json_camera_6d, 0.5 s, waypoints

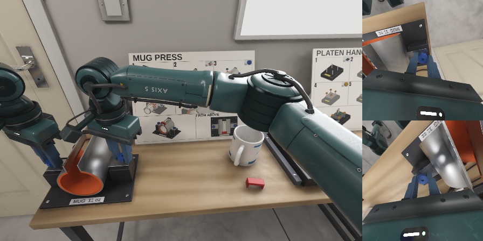R -150 90 434, -1 81 59, -94 -20 27, 25. L -323 99 425, 0 81 59, -94 -20 28, 23. Base. Head -5 36. Camera 411, 0 -81 -59
{"right": {"position": [-0.150, 0.090, 0.434], "rotation": [-0.340, 0.550, -0.763, -0.940, -0.204, 0.272], "gripper": 0.025}, "left": {"position": [-0.323, 0.099, 0.425], "rotation": [-0.342, 0.556, -0.758, -0.940, -0.201, 0.277], "gripper": 0.023}, "base": [0.000, 0.000, 0.000], "head": [-0.089, 0.629]}

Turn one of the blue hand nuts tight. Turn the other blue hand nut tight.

{"right": {"position": [-0.150, 0.091, 0.435], "rotation": [-0.984, 0.100, -0.146, -0.177, -0.574, 0.799], "gripper": 0.000}, "left": {"position": [-0.324, 0.099, 0.425], "rotation": [-0.985, 0.100, -0.139, -0.172, -0.589, 0.789], "gripper": 0.000}, "base": [0.000, 0.000, 0.000], "head": [-0.089, 0.629]}
